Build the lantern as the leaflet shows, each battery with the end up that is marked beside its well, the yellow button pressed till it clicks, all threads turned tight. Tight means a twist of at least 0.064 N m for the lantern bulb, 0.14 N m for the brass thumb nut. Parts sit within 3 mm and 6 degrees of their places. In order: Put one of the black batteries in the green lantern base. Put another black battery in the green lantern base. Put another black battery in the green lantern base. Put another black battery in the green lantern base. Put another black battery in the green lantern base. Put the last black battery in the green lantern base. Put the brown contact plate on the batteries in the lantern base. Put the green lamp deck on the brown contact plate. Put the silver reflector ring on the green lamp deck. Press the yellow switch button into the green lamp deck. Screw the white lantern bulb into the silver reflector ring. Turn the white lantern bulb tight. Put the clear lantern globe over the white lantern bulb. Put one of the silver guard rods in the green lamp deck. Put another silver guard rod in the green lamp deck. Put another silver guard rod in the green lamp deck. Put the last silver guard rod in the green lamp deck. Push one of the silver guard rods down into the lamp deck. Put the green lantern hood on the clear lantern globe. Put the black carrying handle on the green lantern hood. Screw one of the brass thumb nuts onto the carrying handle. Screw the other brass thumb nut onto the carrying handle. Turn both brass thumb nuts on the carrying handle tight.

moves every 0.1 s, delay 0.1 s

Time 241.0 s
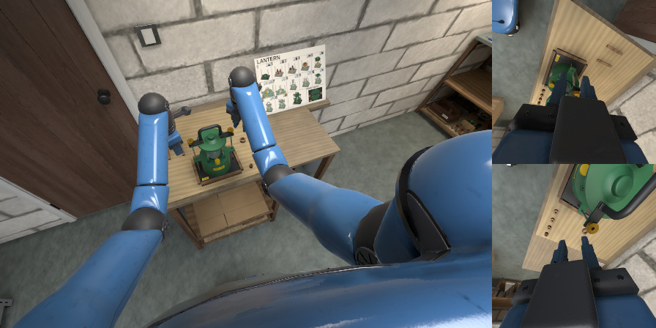C556 R492655398498600510405495532029e521625323 L438658376499599510429492570029e442621293

R480501506494464496500 L519496525493463497500
R484503504495471498500 L516498521494469498500
R489505502496480499500 L511501514497479499500
R494507501498489500500 L506502507499488499500
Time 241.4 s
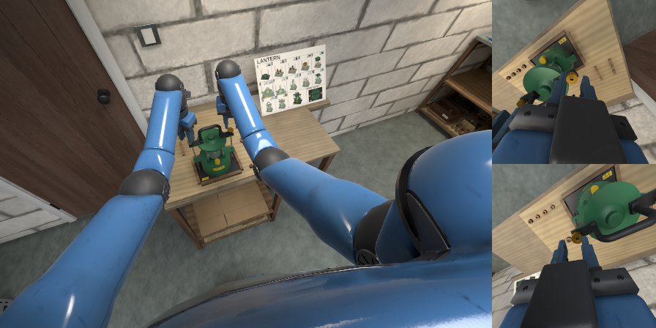C556 R485656400500600501400500491029e516618328 L444657385499600501406499533029e444606303

R497505500500495500500 L503502503
L500500501500499500500
L500500499
hold
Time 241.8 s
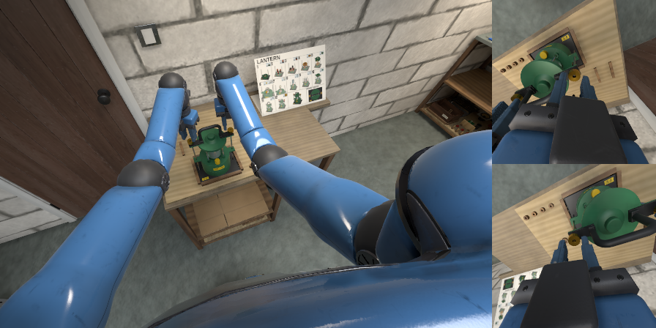C556 R484658401500600500401500484029e515617329 L445658387500600500403500526029e445601307

hold
hold
hold
R500507500 L500507500
R500513500 L499513500
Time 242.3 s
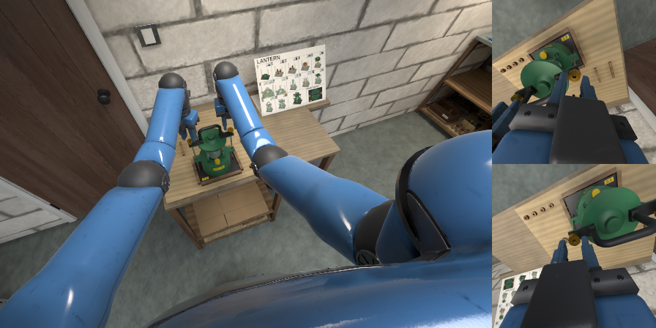C556 R484659401500600500401500484029e515617329 L445660386500600500404500526029e445601307

R500513500 L499512500
R500508500 L500508500
R500504500 L500504499
L500501499
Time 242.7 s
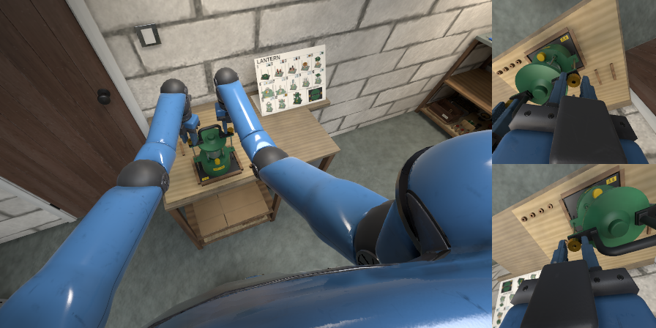C556 R484663401500600500401500484029e516618329 L445664386500600500404500526029e445601306

hold
hold
R500499500500500500489 L500500500500500500489
R500500500
hold
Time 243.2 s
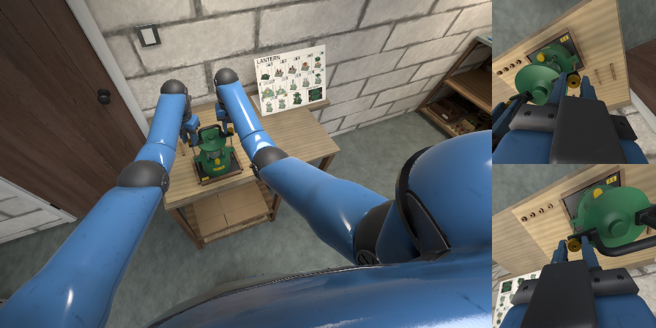C556 R484663401500600500401500484029e516618329 L445664386500600500404500526029e445601307

hold
L500499500
hold
R500499499500514500500 L500499500500513500495
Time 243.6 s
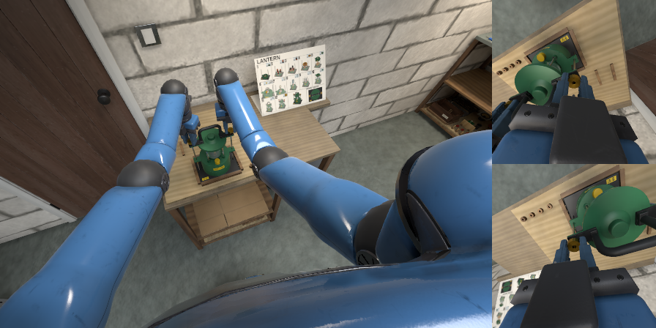C556 R484664401500600500401500484023e516618329 L445664386500600500404500526023e445601307

R500499499500537500494 L500499500500537500500
R500499500500553500500 L500499500500553500500
R500499500500558500500 L500499500500558500500
R500499500500559500500 L500499500500559500500
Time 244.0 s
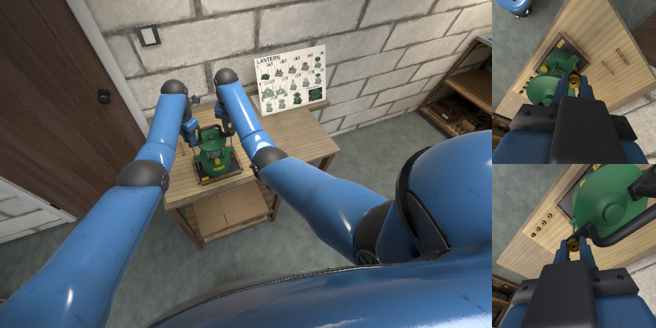C556 R484664401500600500409500542022e516618329 L445664386500600500434500575023e445601307

R500499500500559500500 L500499500500559500500
R500499500500559500500 L500499500500559500500
R499499500500559500500 L500499500500559500500
R499499500500559500500 L500499500500559500500
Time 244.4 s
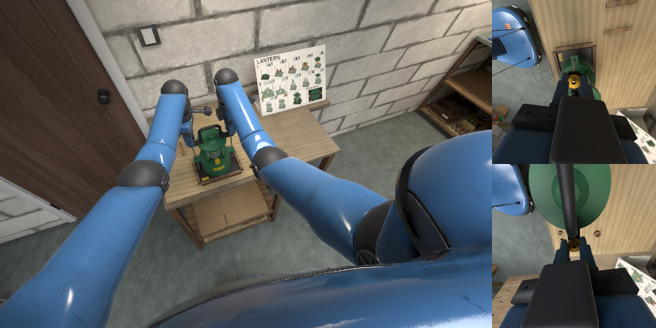C556 R484664401500600500465500594022e516618329 L445664386500600500507500600023e445601307

R499499500500559500500 L500499501500559500500
R499499500500559500500 L500499501500559500500
R499499500500559500500 L500499501500559500500
R499499500500558500500 L500499501500559500500
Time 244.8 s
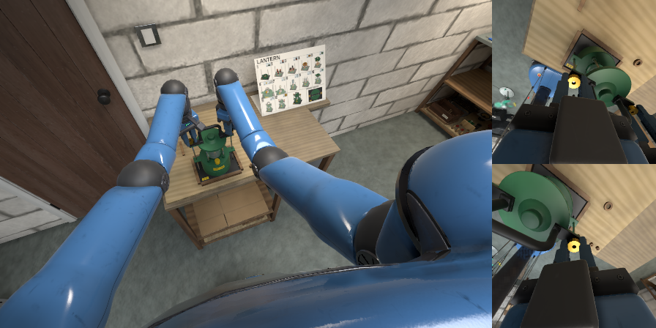C556 R484664401500600500561500579022e515618329 L445664386500600500588500547023e445601307

R500499501500558500500 L500499501500559500500
R500499501501559500500 L500499500500559500500
R500500500501560500500 L500499500500559500500
R500499500500559500500 L500499500500559500500
